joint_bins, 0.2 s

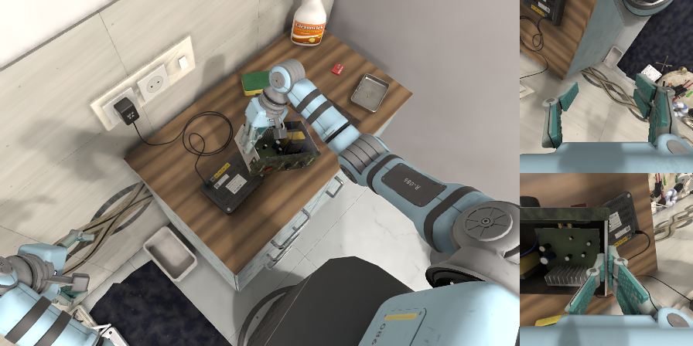R joints 40 23 59 42 -97 23, 499 -300 134, 14 38 -92, 49 78 40, 3. L joints 61 0 54 16 -110 32, 559 151 254, 9 -26 -96, -43 86 -27, 90. Torso joints 404. Camera 247 53 952, 20 -34 -92, -80 -59 4

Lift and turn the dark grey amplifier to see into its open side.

131 131 137 133 119 135 0 127 128 130 128 127 128 191 128
